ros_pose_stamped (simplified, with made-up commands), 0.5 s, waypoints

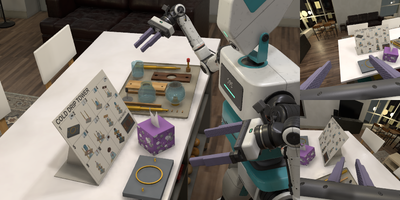R 372 -540 293, 81 37 -45, 47 -87 12, 36. L 356 318 349, 74 -52 -42, -58 -82 0, 128. Base. Camera 662 1185 1055, -16 -84 -52, -98 21 -4
right_pose: {position: {x: 0.3716, y: -0.5402, z: 0.2932}, orientation: {x: -0.818, y: -0.240, z: -0.517, w: 0.076}}
right_gripper: {position: 0.0363}
left_pose: {position: {x: 0.3562, y: 0.3183, z: 0.3489}, orientation: {x: 0.804, y: -0.253, z: 0.513, w: 0.165}}
left_gripper: {position: 0.1280}
base: {forward: 0.0000, left: 0.0000, turn_left: 0.000}

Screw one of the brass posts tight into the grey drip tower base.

right_pose: {position: {x: 0.2861, y: -0.6901, z: 0.1857}, orientation: {x: -0.898, y: -0.003, z: -0.439, w: -0.016}}
left_pose: {position: {x: 0.3559, y: 0.3184, z: 0.3489}, orientation: {x: 0.803, y: -0.253, z: 0.514, w: 0.164}}
